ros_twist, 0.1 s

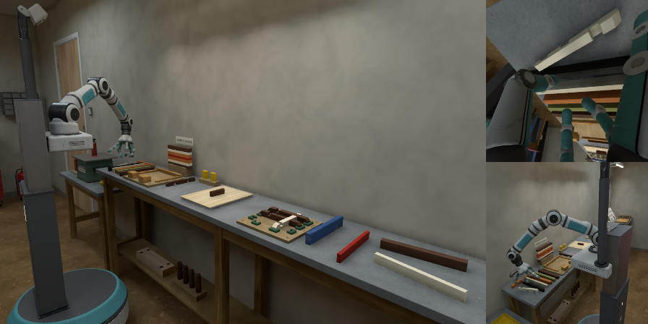R 475 369 97, -20 -30 -93, 48 -86 17, 50, tips 0 -34 147, 112 -37 129, 19 26 146, -19 27 146, -113 -37 129. Base. Camera -215 -1837 484, 62 76 -19, 78 -63 1

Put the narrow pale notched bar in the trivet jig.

twist: {linear: {x: 0.059, y: 0.115, z: -0.013}, angular: {x: 0.63, y: -0.44, z: -0.01}}
gripper: {position: 0.051}
thumb: {thumb_x: 0.000, thumb_y: 0.000, thumb_z: 0.000}
index: {index_x: 0.000, index_y: 0.000, index_z: 0.000}
middle: {middle_x: 0.000, middle_y: 0.000, middle_z: 0.000}
ring: {ring_x: 0.000, ring_y: 0.000, ring_z: 0.000}
little: {little_x: 0.000, little_y: 0.000, little_z: 0.000}
cmd_vel: {linear: {x: 0.000, y: 0.000}, angular: {z: 0.00}}
